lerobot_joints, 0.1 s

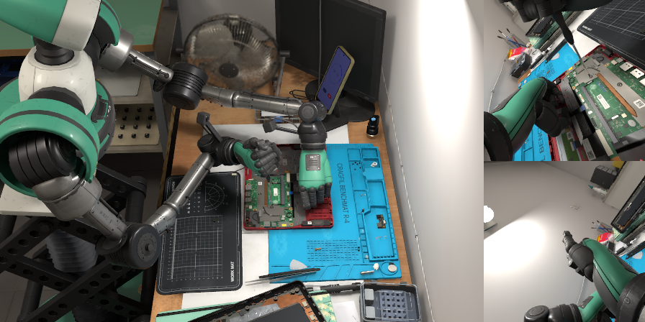R joints 29 3 -61 87 87 96 -1, 512 -19 219, 93 5 36, 0 -99 14, 0, tips 54 100 77, 23 46 56, 5 45 53, -12 42 46, -28 41 44. L joints 54 4 -34 57 60 -81 -68, 555 -9 10, 0 1 -100, 6 100 1, 1, tips 18 -35 106, 18 -59 108, 6 -43 74, -10 -40 66, -22 -39 60. Torso joints 225. Base. Camera 439 -1183 1246, -2 73 -68, 100 -3 -6
{"right_j1.pos": 29.2, "right_j2.pos": 3.1, "right_j3.pos": -61.4, "right_j4.pos": 87.1, "right_j5.pos": 87.4, "right_j6.pos": 95.7, "right_j7.pos": -0.8, "right_grip.pos": 0, "right_thumb_x.pos": 53.7, "right_thumb_y.pos": 99.7, "right_thumb_z.pos": 77.5, "right_index_x.pos": 23.4, "right_index_y.pos": 46.4, "right_index_z.pos": 56.3, "right_middle_x.pos": 5.5, "right_middle_y.pos": 44.6, "right_middle_z.pos": 52.8, "right_ring_x.pos": -12.3, "right_ring_y.pos": 42.0, "right_ring_z.pos": 46.3, "right_little_x.pos": -28.5, "right_little_y.pos": 40.6, "right_little_z.pos": 43.6, "left_j1.pos": 53.5, "left_j2.pos": 3.7, "left_j3.pos": -34.2, "left_j4.pos": 57.1, "left_j5.pos": 59.6, "left_j6.pos": -81.3, "left_j7.pos": -68.5, "left_grip.pos": 1, "left_thumb_x.pos": 17.6, "left_thumb_y.pos": -35.2, "left_thumb_z.pos": 106.3, "left_index_x.pos": 18.2, "left_index_y.pos": -59.2, "left_index_z.pos": 107.6, "left_middle_x.pos": 6.3, "left_middle_y.pos": -43.3, "left_middle_z.pos": 74.3, "left_ring_x.pos": -10.0, "left_ring_y.pos": -40.0, "left_ring_z.pos": 65.9, "left_little_x.pos": -21.6, "left_little_y.pos": -38.6, "left_little_z.pos": 59.6, "t1.pos": 225.3, "forward.pos": 0.0, "left.pos": 0.0, "turn_left.pos": 0.0}

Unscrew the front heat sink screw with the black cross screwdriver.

{"right_j1.pos": 29.5, "right_j2.pos": 2.4, "right_j3.pos": -60.9, "right_j4.pos": 86.5, "right_j5.pos": 86.6, "right_j6.pos": 96.7, "right_j7.pos": -1.3, "right_grip.pos": 0, "right_thumb_x.pos": 54.6, "right_thumb_y.pos": 99.6, "right_thumb_z.pos": 77.3, "right_index_x.pos": 22.8, "right_index_y.pos": 48.3, "right_index_z.pos": 55.3, "right_middle_x.pos": 5.4, "right_middle_y.pos": 46.9, "right_middle_z.pos": 51.7, "right_ring_x.pos": -12.5, "right_ring_y.pos": 43.5, "right_ring_z.pos": 45.4, "right_little_x.pos": -29.1, "right_little_y.pos": 41.7, "right_little_z.pos": 43.5, "left_j1.pos": 53.5, "left_j2.pos": 3.6, "left_j3.pos": -34.4, "left_j4.pos": 56.4, "left_j5.pos": 59.4, "left_j6.pos": -81.0, "left_j7.pos": -68.7, "left_grip.pos": 3, "left_thumb_x.pos": 17.5, "left_thumb_y.pos": -35.3, "left_thumb_z.pos": 106.3, "left_index_x.pos": 16.3, "left_index_y.pos": -64.0, "left_index_z.pos": 110.8, "left_middle_x.pos": 6.2, "left_middle_y.pos": -43.3, "left_middle_z.pos": 74.4, "left_ring_x.pos": -10.0, "left_ring_y.pos": -40.2, "left_ring_z.pos": 65.8, "left_little_x.pos": -21.4, "left_little_y.pos": -38.6, "left_little_z.pos": 59.6, "t1.pos": 224.9, "forward.pos": -0.2, "left.pos": 0.0, "turn_left.pos": 0.0}
